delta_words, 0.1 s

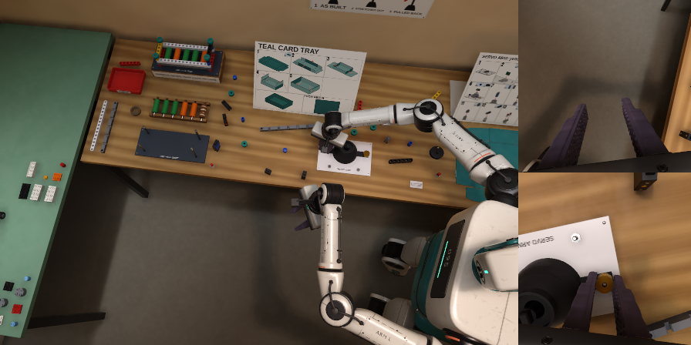R 206 1498 578, 0 100 0, -88 0 47, 23. L 71 1300 249, -33 94 -9, -27 0 96, 50. Base. Camera 1524, -4 95 30, 100 4 0

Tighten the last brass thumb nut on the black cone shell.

R right 0 cw 21 open 15 L right 0 B500500500
